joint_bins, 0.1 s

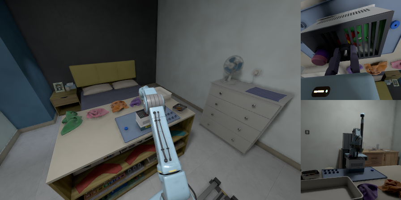R joints 17 52 -3 59 -21 82 -42, 684 -210 178, 0 0 -100, 3 100 0, 25. Torso joints 516. Base. Camera 17 138 729, 74 -44 -50, -51 -86 0

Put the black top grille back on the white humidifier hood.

128 128 128 128 128 128 128 124 128 128 128 128
